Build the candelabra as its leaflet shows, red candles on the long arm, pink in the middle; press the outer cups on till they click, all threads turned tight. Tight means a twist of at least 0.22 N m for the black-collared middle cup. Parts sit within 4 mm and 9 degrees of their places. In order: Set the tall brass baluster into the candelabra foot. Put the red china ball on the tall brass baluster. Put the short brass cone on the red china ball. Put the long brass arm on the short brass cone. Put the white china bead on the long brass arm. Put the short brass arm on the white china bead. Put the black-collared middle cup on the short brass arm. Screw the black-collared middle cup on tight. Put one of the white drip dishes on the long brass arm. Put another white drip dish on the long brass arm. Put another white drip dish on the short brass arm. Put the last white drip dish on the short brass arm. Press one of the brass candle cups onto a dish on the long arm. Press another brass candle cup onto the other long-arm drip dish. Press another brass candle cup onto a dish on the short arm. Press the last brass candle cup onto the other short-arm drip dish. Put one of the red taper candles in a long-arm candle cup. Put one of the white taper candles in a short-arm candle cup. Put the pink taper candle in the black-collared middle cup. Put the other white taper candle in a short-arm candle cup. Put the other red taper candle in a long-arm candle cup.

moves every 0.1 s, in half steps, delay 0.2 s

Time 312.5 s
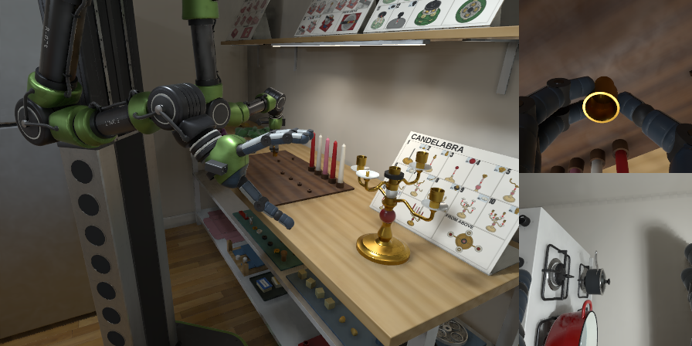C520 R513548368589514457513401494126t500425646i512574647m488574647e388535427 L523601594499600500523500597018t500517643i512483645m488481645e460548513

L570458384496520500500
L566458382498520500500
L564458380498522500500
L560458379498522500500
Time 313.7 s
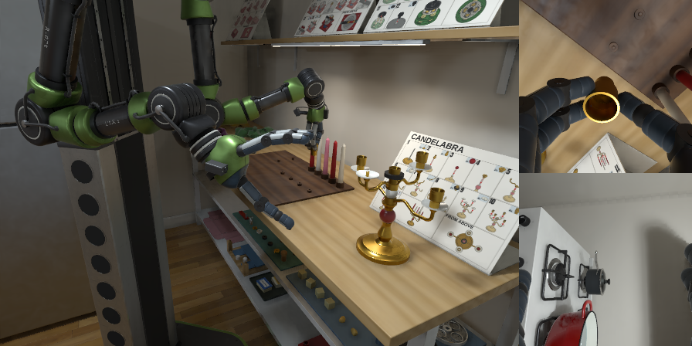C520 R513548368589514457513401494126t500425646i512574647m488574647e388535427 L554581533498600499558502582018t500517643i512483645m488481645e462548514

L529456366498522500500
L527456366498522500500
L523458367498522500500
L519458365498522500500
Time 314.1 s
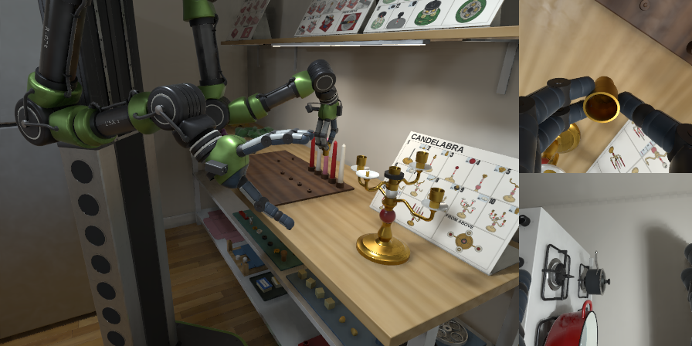C520 R513548368589514457513401494126t500425646i512574647m488574647e388535427 L559574510498600499568503574018t500517643i512483645m488481645e470548512

L517458365498522502500
L515458365498522502500
L513458365496522502500
L513458365496522500500
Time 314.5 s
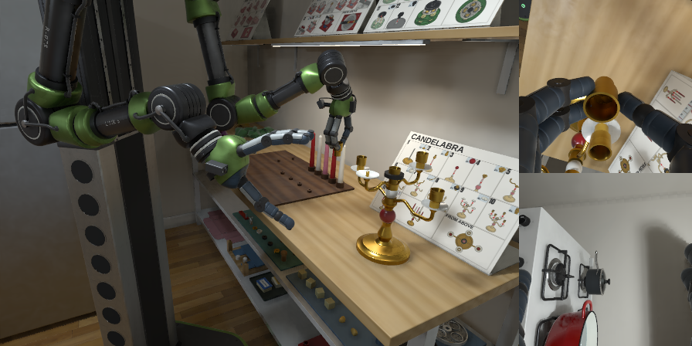C520 R513548368589514457513401494126t500425646i512574647m488574647e388535427 L563567487497600499577503564018t500517643i512483645m488481645e479546505

L513456367498522500500
L513456367498522500500
L513460369498522500500
L513466371498520500500
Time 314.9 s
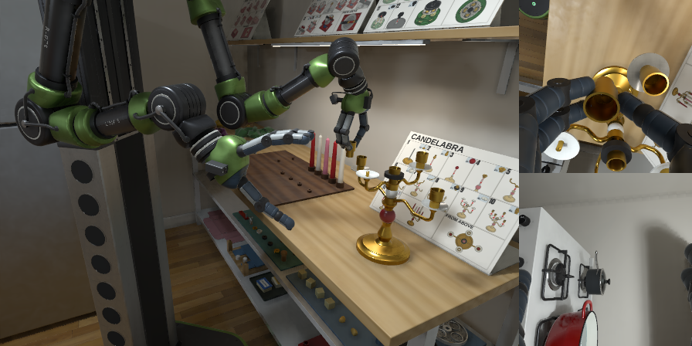C520 R513548368589514457513401494126t500425646i512574647m488574647e388535427 L565560464496600498584504554018t500517643i512483645m488481645e488542495

L510484393498518500500
L504510428
L500526464498506500500
hold
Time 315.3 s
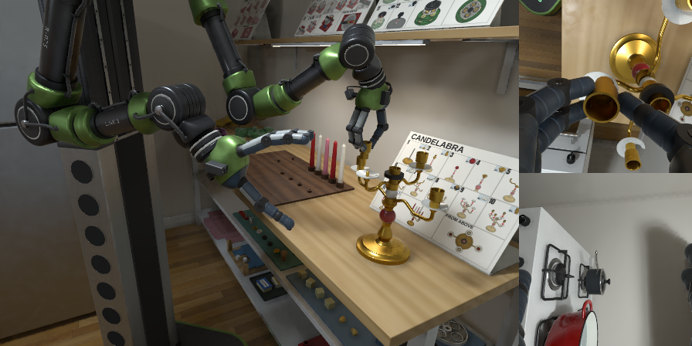C520 R513548368589514457513401494126t500425646i512574647m488574647e388535427 L568555443496600498590504543018t500517643i512483645m488481645e494537485

L498508498
hold
hold
hold
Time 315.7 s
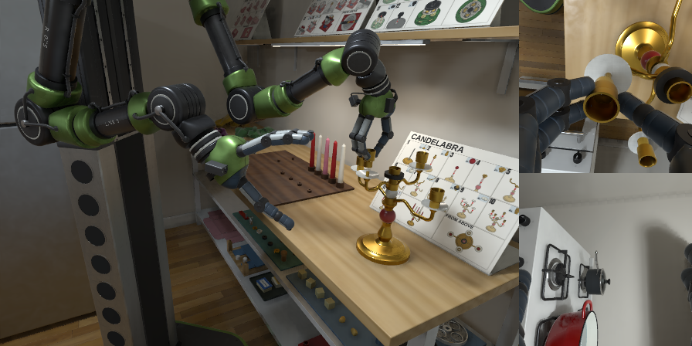C520 R513548368589514457513401494126t500425646i512574647m488574647e388535428 L568559440496600498591505542018t500517643i512483645m488481645e494537485

hold
hold
L498498504
hold
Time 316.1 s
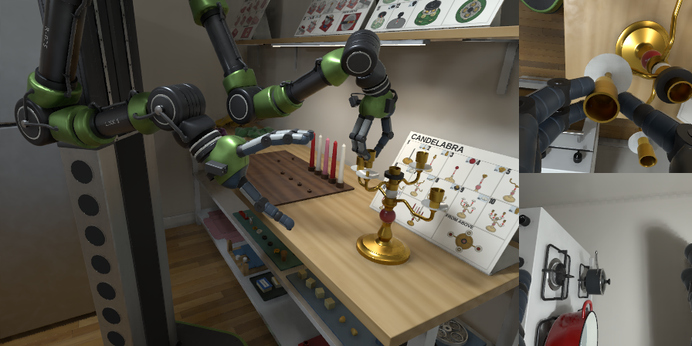C520 R513548368589514457513401494126t500425646i512574647m488574647e388535428 L568559440496600498591505542018t500517643i512483645m488481645e494537485

hold
hold
Lt500483494m500519492
L498502504
L498506504
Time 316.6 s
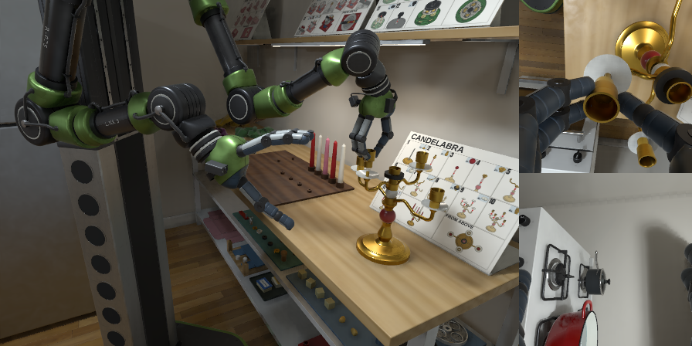C520 R513548368589514457513401494126t500425646i512574647m488574647e388535428 L568559440496600498591505542018t500517643i512483645m488481645e494537485

L500510506
L500512504
L500514504
L498514502
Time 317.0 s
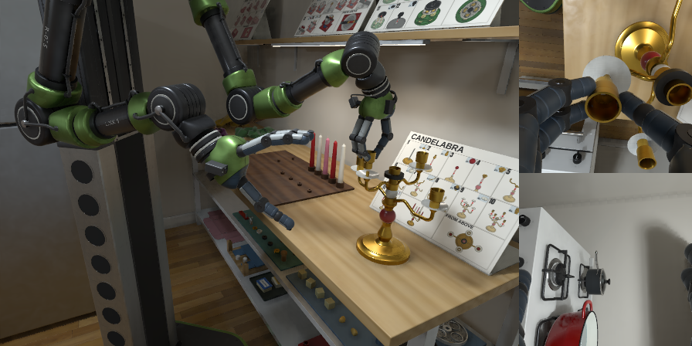C520 R513548368589514457513401494126t500425646i512574647m488574647e388535428 L568560441496600498591505542018t500518644i512484645m488482645e494538486

L498512502
L498512502
L498512502
L498512502
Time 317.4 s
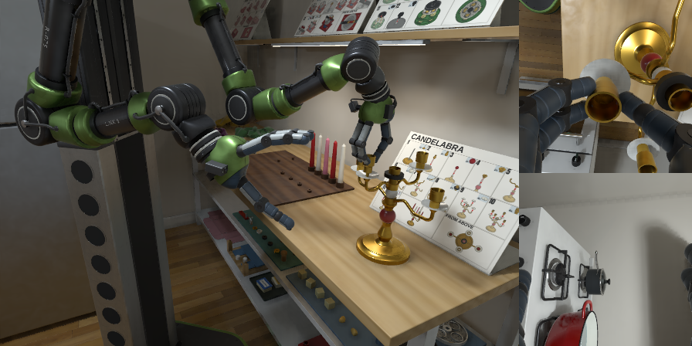C520 R513548368589514457513401494126t500425646i512574647m488574647e388535428 L568563441496600498591505542018t500518644i512484645m488482645e493538486

L498510502
L498510502
L498508500
L498510502
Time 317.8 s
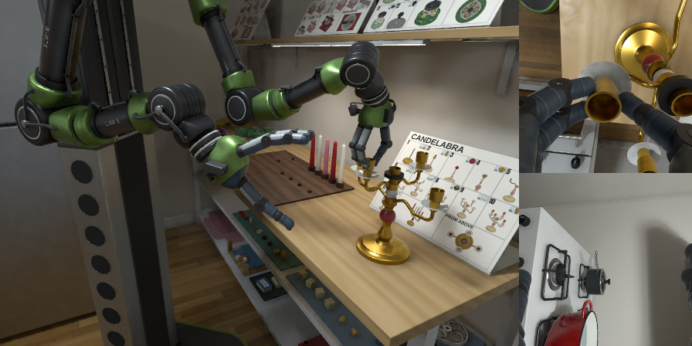C520 R513548368589514457513401494126t500425646i512574647m488574647e388535428 L568565441496600498591505542018t500518644i512484645m488482645e492538487

L498512502
L498514502
L498516502t500481492m500517493
L498518502
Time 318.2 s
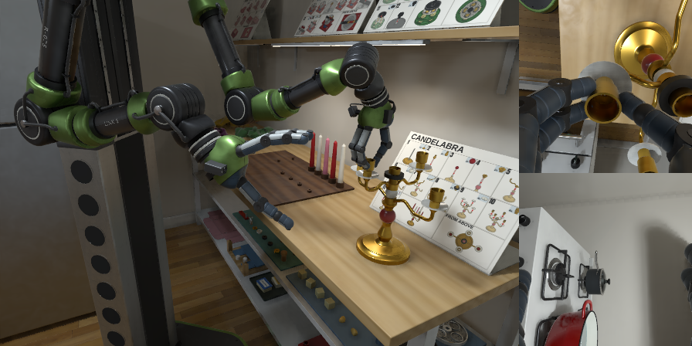C520 R512548368589514457512401494126t500425646i512574647m488574647e388535427 L568565441496600498591504542018t500518644i512484645m488483645e492538487

L496520502
L498522502
L498498502t500480490i500514495m500515495
L500498502
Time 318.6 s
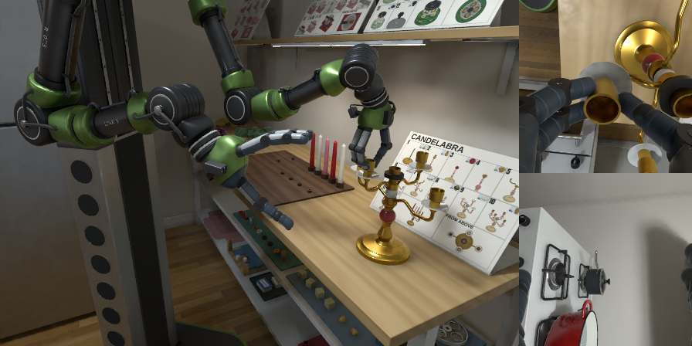C520 R512548368589514457512401494126t500425646i512574647m488574647e388535427 L568566441496600497591504542017t500517644i512484645m488482645e492538487

hold
hold
L498500502
L498500502500500498500
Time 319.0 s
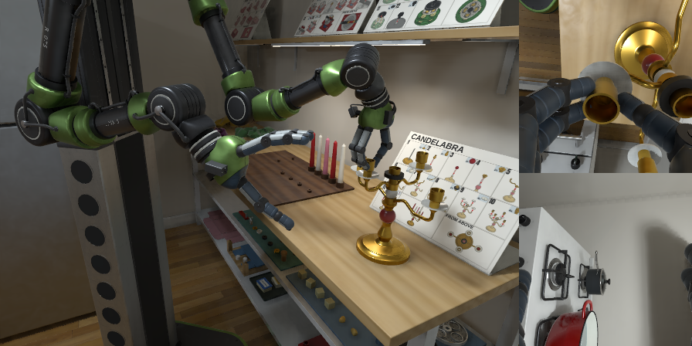C520 R513548368589514457513401494126t500425646i512574647m488574647e388535427 L569566441495600498591505542017t500517643i512483645m488481645e493538487

L496498502
L496496502
hold
hold
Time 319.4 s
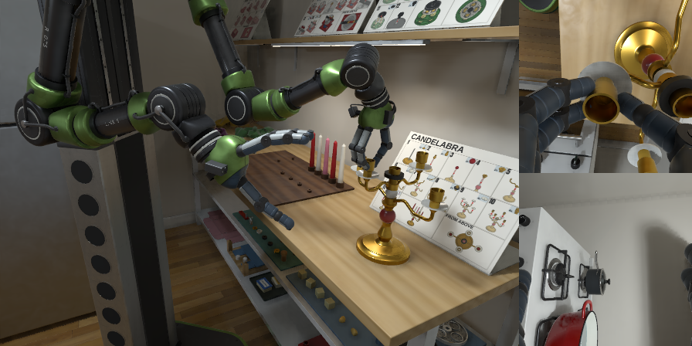C520 R513548368589514457513401494126t500425646i512574647m488574647e388535427 L568565441496600498591505542017t500517643i512483645m488481645e492538487

L498496502
hold
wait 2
L498498502t500490496i500508497m500509497
L498500502t500501500i500501500m500501500
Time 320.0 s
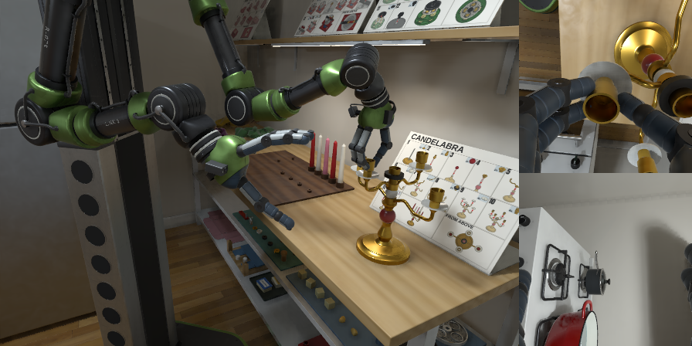C520 R513548368589514457513401494126t500425646i512574647m488574647e388535428 L568565441496600498591505542018t500517643i512483645m488481645e492538487

Lt500501500i500499500m500499500
Lt500502500i500497500m500497500
Lt500503500i500496500m500496500
Lt500507500i500493500m500493500
Lt500508501i500493501m500493501
L496496502i500494501m500495501
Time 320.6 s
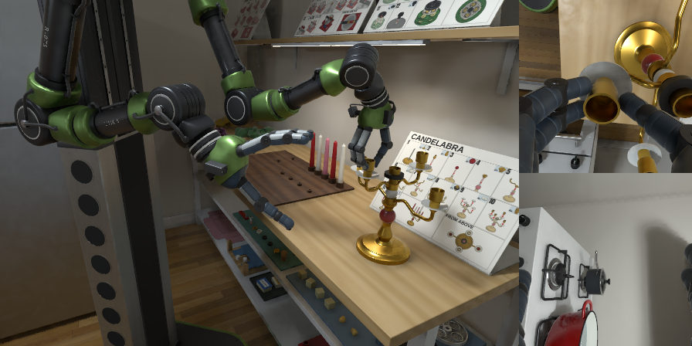C520 R513548368589514457513401494126t500425646i512574647m488574647e388535428 L568565441496600498591504542025t500521644i512479645m488478645e492538487

L496478502t500504501
L496454504t500502501
L499426516
L502414536502498500500t500497500i500503500m500504500
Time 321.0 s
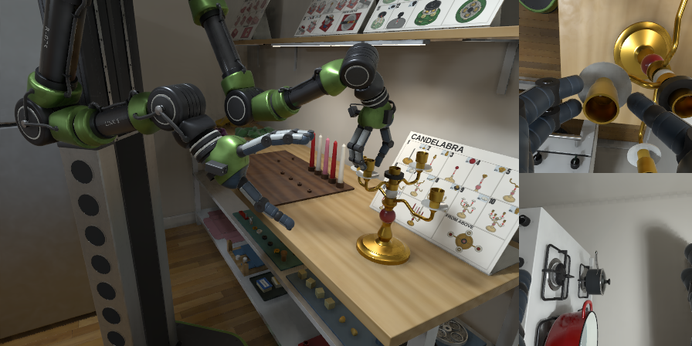C520 R513548368589514457513401494126t500425646i512574647m488574647e388535428 L568564441496600498591504542038t500528645i512473646m488472646e493538486

L504440574502494500500i500502500m500502500
L508480608502490500500t500489497i500508498m500509498
L507514632500488500500t500498500i500501500m500502500
L507526640500488500500t500492498i500507499m500507499
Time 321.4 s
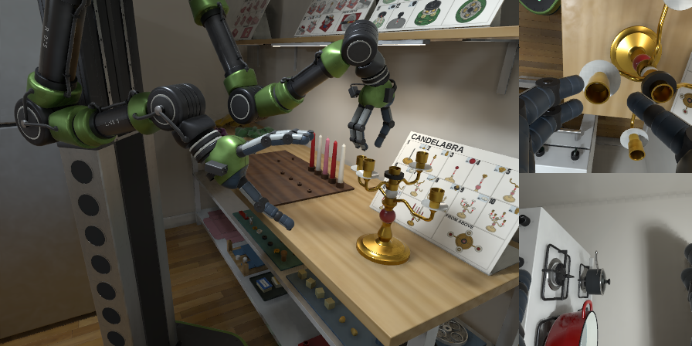C520 R513548368589514457513401494126t500425646i512574647m488574647e388535428 L569552448497600498590504544034t500526645i512475646m488474646e494538489

L507530642502488498500t500503502i500499501m500499501
L509530640502488498500i500499501
L509530638502488498500m500497501
L509530638502488498500
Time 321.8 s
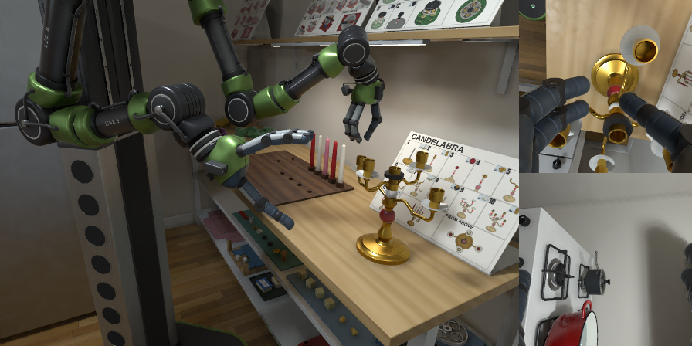C520 R513548368589514457513401494126t500425646i512574647m488574647e388535428 L571556472497600498587504550025t500521644i512479646m488479646e489543500

L509528638502488498500
L507528640502486498500
L507530640502486498500
L507530640502488498500
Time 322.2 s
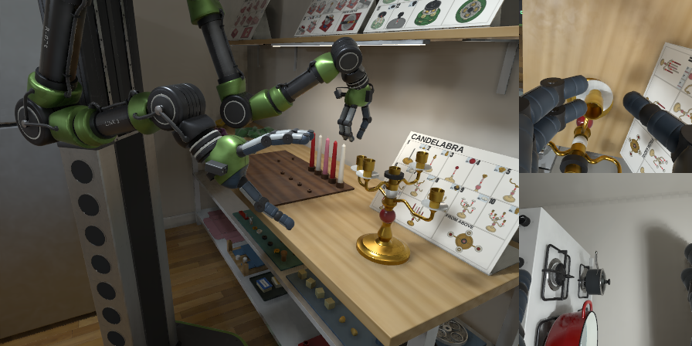C520 R513548368589514457513401494126t500425646i512574647m488574647e388535428 L573562495498600498583503556030t500524646i512477646m488477647e485545508

L507530640502488498500
L509528638502488498500
L509528638502488498500
L509528638504488498500
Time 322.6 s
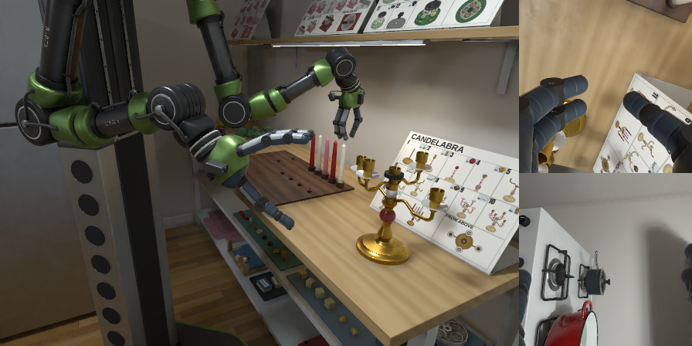C520 R513548368589514457513401494126t500425646i512574647m488574647e388535427 L575567519499600498578502562030t500524646i512477646m488477647e483545513

L507528640504488498500
L507528638504488498500
L507528636502488498500
L507528630502488498500
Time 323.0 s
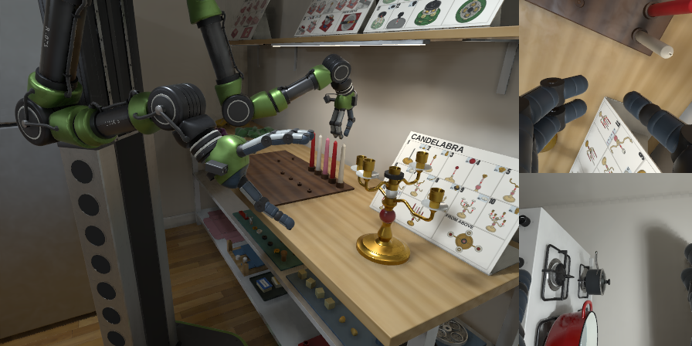C520 R513548368589514457513401494126t500425646i512574647m488574647e388535427 L577572543499600499574501568030t500524646i512477646m488477647e484545518

L506522612502490498500
L504516586502492498500
L501508552
hold
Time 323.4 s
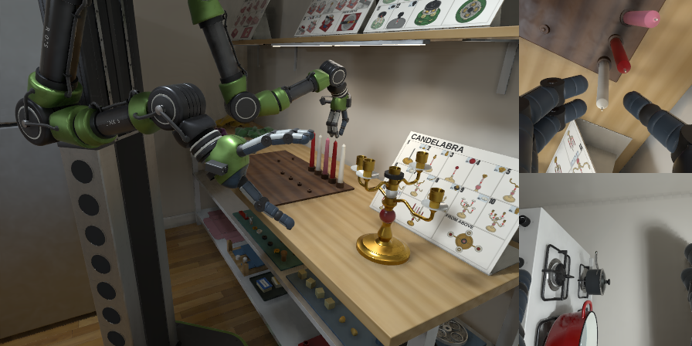C520 R513548368589514457513401494126t500425646i512574647m488574647e388535427 L578577564500600499569501572030t500524646i512477646m488477647e488543524

L498500506502498500500
L498498500
hold
hold
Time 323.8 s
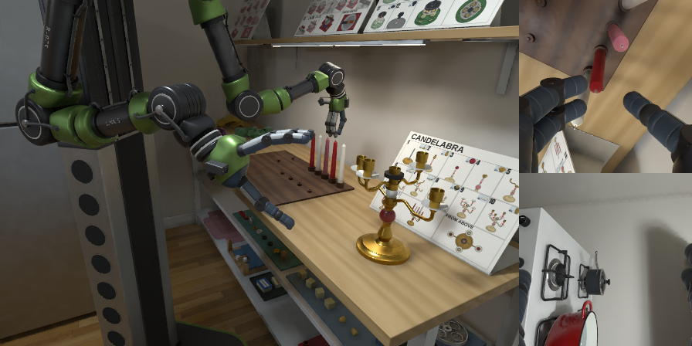C520 R513548368589514457513401494126t500425646i512574647m488574647e388535427 L579578569500600500568500573030t500524646i512477646m488477647e489543525

hold
L498498498
L498498496
hold
hold
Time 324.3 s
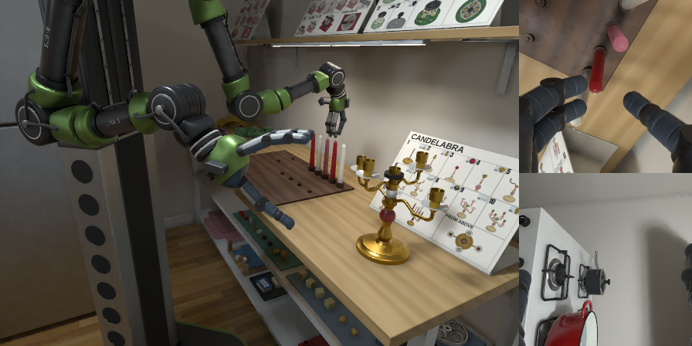C520 R513548368589514457513401494126t500425646i512574647m488574647e388535427 L579578569500600500568500574030t500524646i512477646m488477647e489543525

hold
L494510492
L493524486
L491538486
L493544488
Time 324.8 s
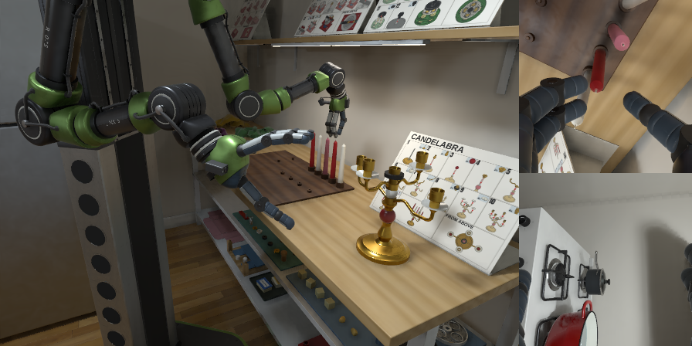C520 R513548368589514457513401494126t500425646i512574647m488574647e388535427 L579579568500600500568500574030t500524646i512477646m488477647e488543524

L496546494
L498544496t500495500i500504500m500504500
L498544498i500505500m500505500
L498540498t500495500m500505500
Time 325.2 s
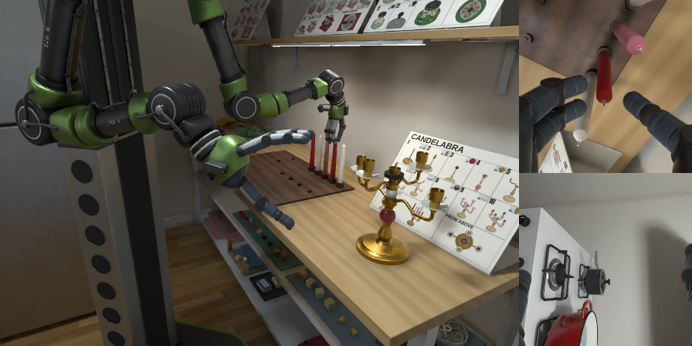C520 R513548368589514457513401494126t500425646i512574647m488574647e388535427 L578587567500600500568500574030t500524646i512477646m488477647e486544523

L496526500t500495500i500505500m500505500
L496512500t500495500i500505500m500505500
Lt500495500i500505500m500505500
Lt500495500i500505500m500505500
